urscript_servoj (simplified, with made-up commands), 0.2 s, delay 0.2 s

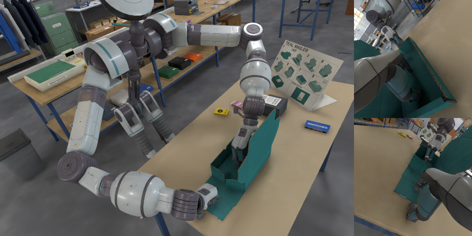R joints 65 51 -50 84 101 -74 -74, 678 -286 801, -2 6 -100, -2 100 6, 26, tips 24 25 134, 25 90 135, 9 54 93. L joints 105 38 -108 100 93 -32 -38, 675 10 823, 18 0 -98, -1 100 0, 46, tips 21 -12 153, 21 -103 154, 9 -54 93. Torso joints 476. Base. Camera 1049 -662 1673, -61 52 -60, 73 67 -17
right: servoj([1.1399, 0.8866, -0.8734, 1.4734, 1.7659, -1.2835, -1.2863])
right: rq_move(198)
right: set_thumb([0.024, 0.025, 0.134])
right: set_index([0.025, 0.090, 0.135])
right: set_middle([0.009, 0.054, 0.093])
left: servoj([1.8289, 0.6650, -1.8809, 1.7390, 1.6151, -0.5505, -0.6575])
left: rq_move(157)
left: set_thumb([0.021, -0.012, 0.153])
left: set_index([0.021, -0.103, 0.154])
left: set_middle([0.009, -0.054, 0.093])
set_torso([0.476])
set_base([0.000, 0.000, 0.0000])

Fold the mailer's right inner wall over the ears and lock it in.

right: servoj([1.1464, 0.8683, -0.8789, 1.4812, 1.7479, -1.2780, -1.2603])
right: rq_move(197)
right: set_thumb([0.024, 0.025, 0.133])
right: set_index([0.024, 0.091, 0.136])
right: set_middle([0.009, 0.054, 0.092])
left: servoj([1.8091, 0.6550, -1.8851, 1.7156, 1.6235, -0.5458, -0.6795])
left: rq_move(145)
left: set_thumb([0.024, -0.012, 0.153])
left: set_index([0.023, -0.112, 0.154])
set_torso([0.474])
